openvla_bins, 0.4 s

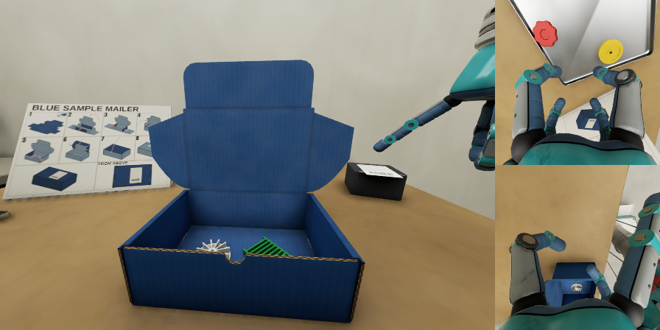R 273 1 193, 0 97 24, -76 15 -63, 46, tips 0 -30 111, 97 0 108, 0 29 111, -97 0 108. L -589 25 316, 1 97 24, -94 9 -32, 63, tips 0 38 123, 38 0 123, 0 -38 123, -38 0 123. Base. Head 0 14. Camera 205, 0 -97 -25

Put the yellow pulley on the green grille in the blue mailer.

128 128 128 128 128 128 93 128 128 128 128 128 128 128 128 128 128 128 128 76 145 138 129 133 129 127 128 128 128 128 128 128 128 128 128 128 128 128 128 128 128 128 128
